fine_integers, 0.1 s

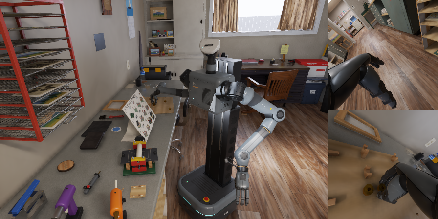R 40 -760 773, 0 0 -100, 20 -98 0, 18, tips 16 28 124, 25 63 125, 6 61 124, -13 40 65. L 240 435 634, 0 0 -100, -71 -70 0, 96, tips 17 13 122, 29 -106 123, 6 -107 125, -18 -107 121. Base. Camera 1055 927 1568, -51 -76 -41, -82 57 -4
4007,-75999,77348,-31252,-3111,-20,1810,1645,2774,12356,2499,6329,12456,560,6138,12438,-1314,4034,6542,23995,43547,63364,28943,-12090,6,9600,1691,1271,12194,2906,-10602,12347,560,-10694,12458,-1799,-10700,12100,0,0,0

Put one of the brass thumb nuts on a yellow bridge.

4003,-76008,77984,-31259,-3111,-20,226,1876,4761,11675,2404,5326,12140,560,5244,12040,-1314,4033,6255,24014,43541,63369,28946,-12090,5,9600,1691,1271,12194,2906,-10602,12347,560,-10693,12458,-1799,-10700,12100,-1,-5,-2
